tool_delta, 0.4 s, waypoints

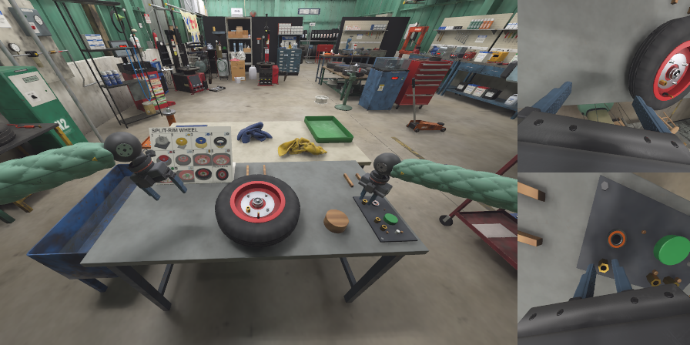R 504 612 548, 0 100 0, 57 0 -82, 30. L -327 458 443, 34 94 1, 94 -34 -1, 110. Base. Camera 1427, 0 63 77, 100 0 0

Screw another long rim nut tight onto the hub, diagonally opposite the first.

R500500506500500500470 L500500500 B500500500
